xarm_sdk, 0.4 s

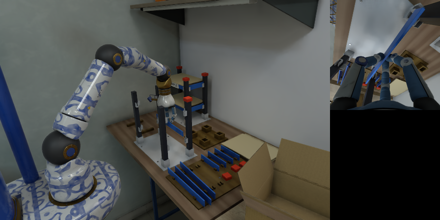R 569 180 127, 0 -4 -100, 100 2 0, 1, tips 0 -10 147, 5 5 146, -6 5 145. Base. Camera 23 -728 649, 47 79 -40, 84 -53 -7
arm.set_servo_cartesian([568.6, 179.7, 126.8, -179.9, 2.5, 90.9])
arm.set_gripper_position(5)
arm.move_thumb(0.0, -10.1, 146.8)
arm.move_index(5.2, 5.2, 145.6)
arm.move_middle(-5.7, 5.2, 144.9)
base.move(0.0, 0.0, 0.0)

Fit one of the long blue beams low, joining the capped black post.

arm.set_servo_cartesian([575.0, 180.8, 128.1, -180.1, 4.4, 92.9])
arm.set_gripper_position(0)
arm.move_thumb(0.0, 4.0, 139.2)
arm.move_index(-8.7, -4.9, 135.3)
arm.move_middle(7.1, -3.9, 135.8)
